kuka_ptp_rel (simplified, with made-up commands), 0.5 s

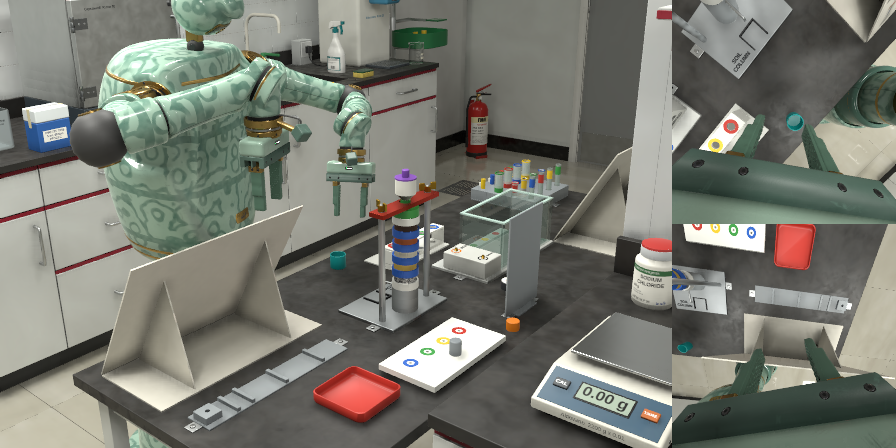R joints 111 69 -89 125 146 -123 99, 376 -300 340, 0 1 -100, 0 -100 -1, 56. L joints 65 53 -76 130 99 -96 20, 358 159 155, 3 -22 -97, -99 -13 0, 53. Torso joints 340. Base. Camera 1000 -1520 794, -35 87 -35, 93 36 -3

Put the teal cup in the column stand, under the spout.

L: PTP_REL {A1 -12.19, A2 5.06, A3 -0.91, A4 -0.85, A5 -11.33, A6 11.55, A7 -21.28}
L: GRIP(55.7)
